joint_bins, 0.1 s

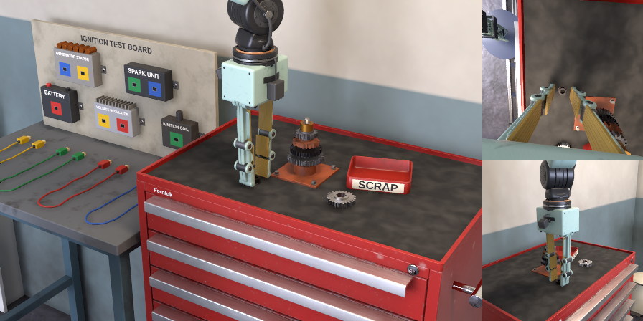R joints 29 34 110 0 36 -115, 654 -351 30, 0 0 -100, 100 -8 0, 42. Torso joints 143. Camera -540 -1106 693, 76 50 -41, 55 -84 -1

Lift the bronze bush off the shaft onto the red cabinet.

128 124 125 128 135 128 61 128
